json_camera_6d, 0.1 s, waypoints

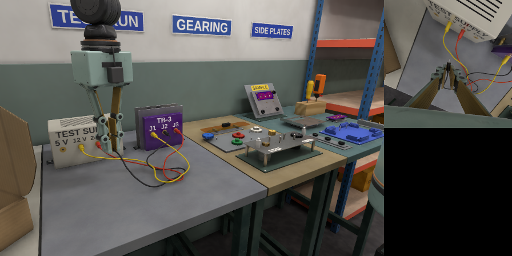R -221 42 645, -1 95 31, 64 -23 73, 11. Base. Camera 355, 1 -95 -31
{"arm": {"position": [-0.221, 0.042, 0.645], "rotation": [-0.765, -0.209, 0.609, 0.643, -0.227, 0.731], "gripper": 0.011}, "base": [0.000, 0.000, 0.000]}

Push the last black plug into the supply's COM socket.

{"arm": {"position": [-0.215, 0.044, 0.678], "rotation": [-0.624, -0.256, 0.738, 0.781, -0.187, 0.595], "gripper": 0.000}, "base": [0.000, 0.000, -0.001]}
